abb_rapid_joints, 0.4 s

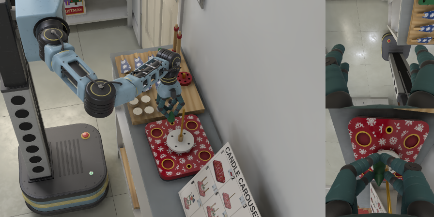R joints 83 70 -91 108 75 -90 32, 451 -366 148, 2 -20 -98, 99 12 0, 0, tips 19 -6 131, 19 7 131, -19 14 131, -19 -17 131. L joints 109 65 -88 117 -74 104 -37, 402 254 320, 0 0 -100, 0 -100 0, 112, tips 19 66 131, 19 -66 131, -19 -66 131, -19 66 131. Torso joints 727. Base. Camera 125 -1450 1475, 17 63 -76, 97 -22 4
T_ROB_R: MoveAbsJ [83.2,70.4,-90.9,108.1,75.3,-89.9,31.6], vmax, fine, tool0;
T_ROB_R: g_MoveTo 0.0;
T_ROB_R: Set_thumb [18.6,-5.8,130.8];
T_ROB_R: Set_index [18.6,7.1,130.9];
T_ROB_R: Set_middle [-18.6,14.3,130.9];
T_ROB_R: Set_ring [-18.6,-16.9,131.0];
T_ROB_L: MoveAbsJ [109.2,65.4,-88.0,116.6,-73.8,103.6,-36.6], vmax, fine, tool0;
T_ROB_L: g_MoveTo 111.7;
T_ROB_L: Set_thumb [18.6,66.1,131.0];
T_ROB_L: Set_index [18.6,-66.1,131.0];
T_ROB_L: Set_middle [-18.6,-66.1,131.0];
T_ROB_L: Set_ring [-18.6,66.1,131.0];
Set_torso [726.7];
Set_base [0.0,0.0,0.0];

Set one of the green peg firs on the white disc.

T_ROB_R: MoveAbsJ [80.3,71.6,-91.6,103.4,73.9,-86.4,30.1], vmax, fine, tool0;
T_ROB_R: Set_thumb [18.6,-3.6,129.9];
T_ROB_R: Set_index [18.6,2.8,129.0];
T_ROB_R: Set_middle [-18.6,11.1,129.8];
T_ROB_R: Set_ring [-18.6,-13.2,130.0];
Set_base [-0.2,0.0,0.0];
